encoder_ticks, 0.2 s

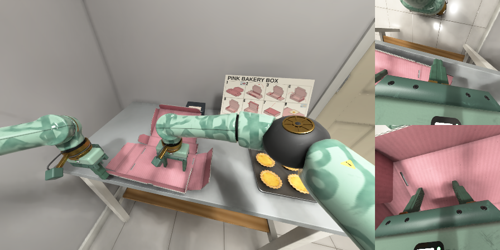R joints 107 -15 -109 64 127 -87 104, 486 131 15, 1 0 -100, 3 100 0, 70. L joints -24 93 26 125 122 -87 57, 380 363 41, -1 -21 -98, 4 98 -21, 0. Torso joints 230. Base. Head 12 37. Camera 198 18 458, 78 16 -61, 20 -98 0
3264,1876,804,2780,3497,1056,3234,70,1780,3106,2344,3468,3439,1053,2699,0,230,0,0,2048,2182,2473

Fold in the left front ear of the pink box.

3256,1875,800,2778,3490,1063,3231,70,1761,3192,2354,3438,3471,1120,2678,0,230,0,0,2048,2182,2473
